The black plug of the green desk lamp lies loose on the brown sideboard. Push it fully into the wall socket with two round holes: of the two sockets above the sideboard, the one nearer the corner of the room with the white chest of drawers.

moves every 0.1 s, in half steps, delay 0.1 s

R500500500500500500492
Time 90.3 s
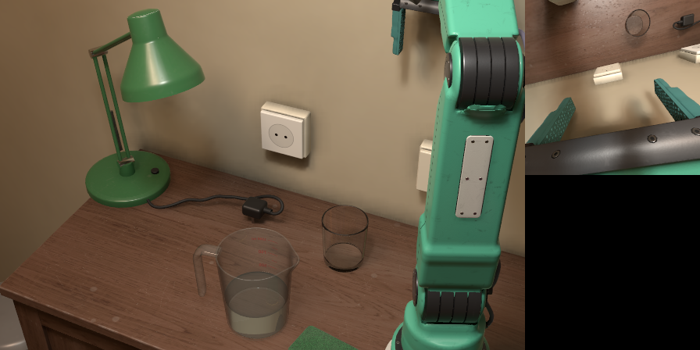C538 R560661524500600500410500544110

R487514501500492500500
R471534504500478500481
R447562509500460500500
R427582514500444500490
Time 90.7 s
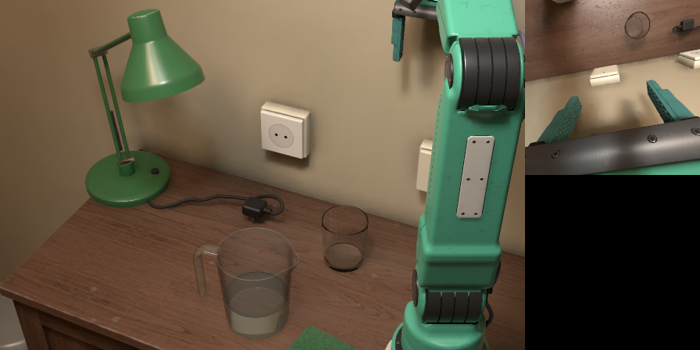C538 R556666525500600500406500534091

R411594517500434500500
R405598519500432500491
R402598521500430500500
R400598522500430500492
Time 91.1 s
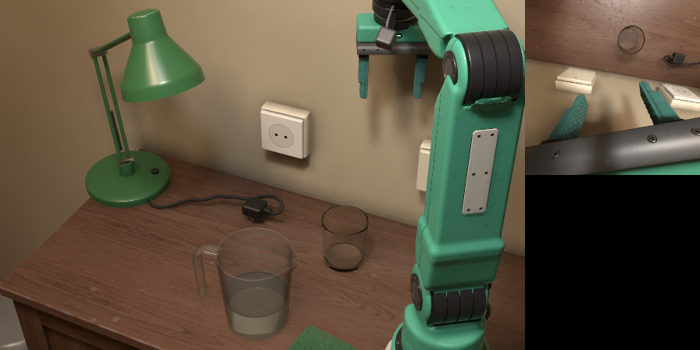C538 R540683529500600500400500495072

R398598523500430500500
R395600526500430500493
R394602529500430500500
R393604530501430502494
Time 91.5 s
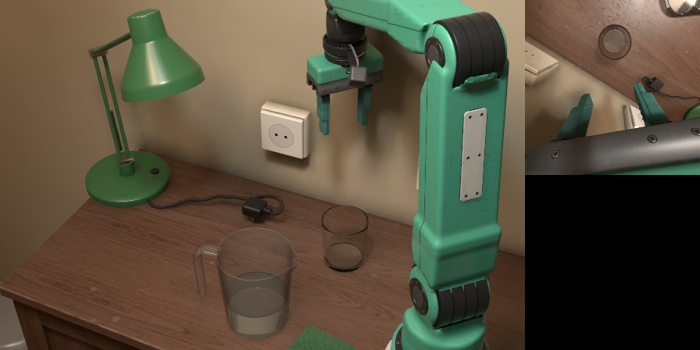C538 R522700533500600499411500454057

R389608531503430501500
R388614534503432501496
R389622536501436502500
R394630538500440500500
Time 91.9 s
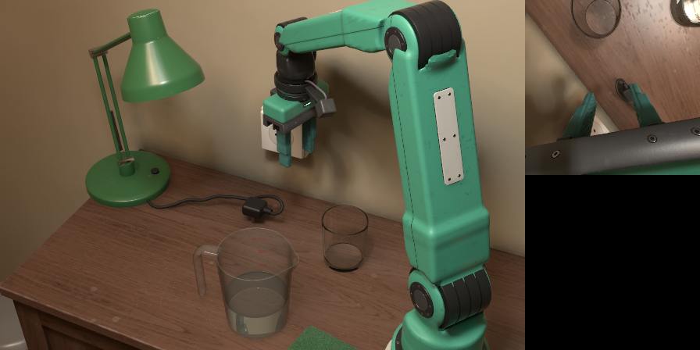C538 R503720538500600500437500422047

R412622534501454502500
R437606527501470502500
R464572519503484501500
R483540510
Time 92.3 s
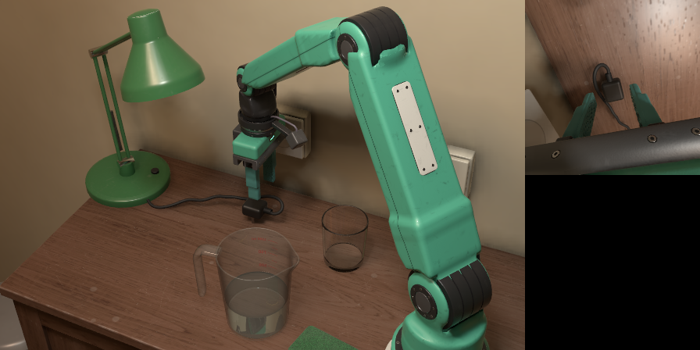C538 R490738543500600499456500410047

hold
hold
hold
R503500501500500500497
R503510503500502500500
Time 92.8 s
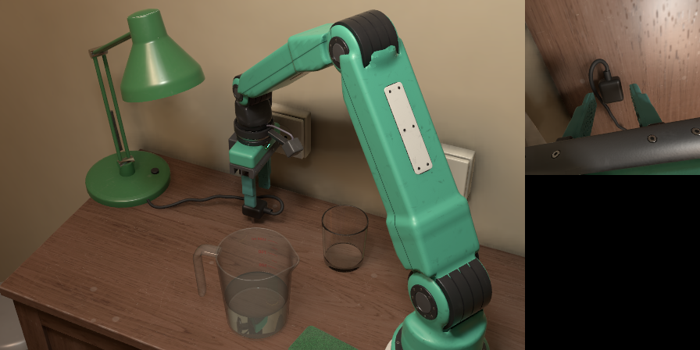C538 R490740544500600500457500410047

R503522505
R502536504500502500497
R501544502
R500542500
